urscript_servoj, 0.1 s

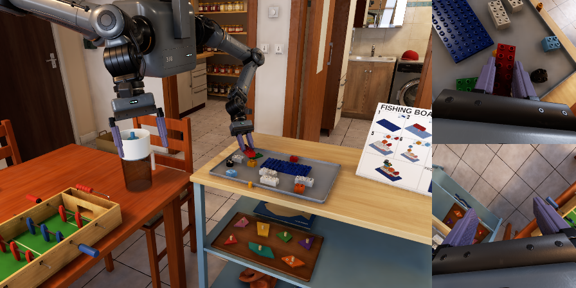R joints 30 115 -38 127 -61 -1 -24, 343 -529 309, 28 -13 -95, -62 -78 -8, 94. L joints 48 56 -112 124 16 -38 -125, 346 97 69, 53 -49 -70, -67 -74 1, 30. Torso joints 497. Base. Camera 828 -1034 591, -45 81 -38, 87 48 -2
servoj([0.5201, 2.0062, -0.6717, 2.2226, -1.0591, -0.0091, -0.4208]) # right
rq_move(0) # right
servoj([0.8400, 0.9735, -1.9633, 2.1671, 0.2863, -0.6599, -2.1835]) # left
rq_move(172) # left
set_torso([0.497])
set_base([0.000, 0.000, 0.0000])

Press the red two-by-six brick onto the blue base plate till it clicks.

servoj([0.5196, 2.0052, -0.6718, 2.2222, -1.0588, -0.0097, -0.4209]) # right
servoj([0.8259, 0.9195, -1.9482, 2.1423, 0.3728, -0.7841, -2.1279]) # left
rq_move(254) # left
